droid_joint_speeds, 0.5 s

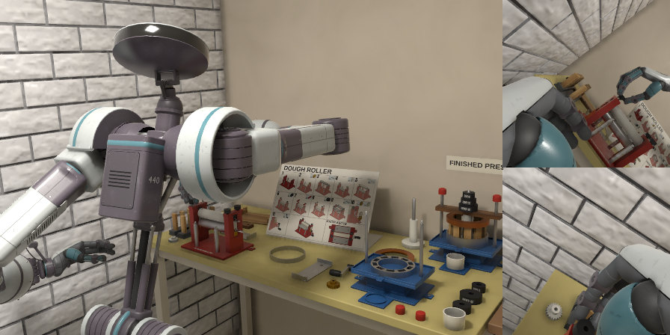R joints 106 14 -95 110 75 -49 22, 499 270 186, -3 2 -100, 18 98 1, 16, tips 20 38 153, 34 76 155, 9 74 154. L joints -47 1 44 122 140 -65 -24, 136 369 82, 46 -89 -4, -89 -46 -3, 60, tips 21 -18 153, 30 -98 155, 6 -98 155. Torso joints 514. Base. Camera -933 -864 675, 84 50 -20, 51 -86 -5

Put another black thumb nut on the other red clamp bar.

[-0.01, 0.00, -0.01, -0.01, -0.02, 0.00, 0.00, 0.99, 0.004, 0.004, -0.001, -0.001, -0.003, -0.001, 0.000, 0.000, 0.000, 0.00, 0.00, 0.00, 0.00, 0.00, 0.00, 0.00, 0.50, 0.000, 0.000, 0.000, 0.000, 0.000, 0.000, 0.000, 0.000, 0.000, 0.000, 0.000, 0.000, 0.000]
